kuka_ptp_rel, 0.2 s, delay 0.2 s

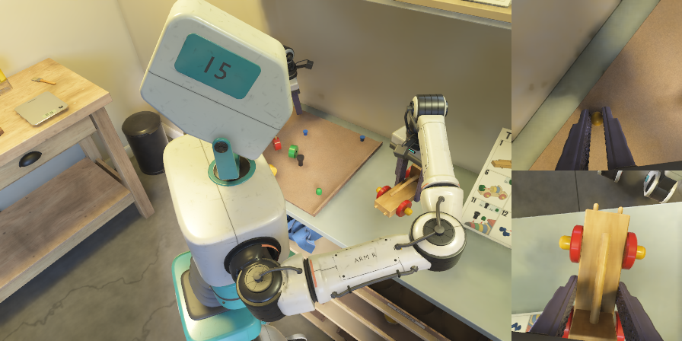R joints 100 14 -82 76 -83 102 -132, 505 -48 201, 1 0 -100, -26 97 0, 52. L joints 103 74 -120 62 -73 68 -32, 474 616 32, 17 -5 -98, -26 -97 0, 17. Torso joints 315. Base. Camera -5 -581 987, 15 69 -70, 94 -32 -12

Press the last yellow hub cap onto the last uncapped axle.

R: PTP_REL {A1 0.00, A2 -0.05, A3 -0.01, A4 -0.08, A5 -0.01, A6 0.00, A7 -0.03}
R: GRIP(41.6)
L: PTP_REL {A1 -0.26, A2 2.01, A3 3.09, A4 5.59, A5 5.00, A6 0.37, A7 3.10}
L: GRIP(0.0)
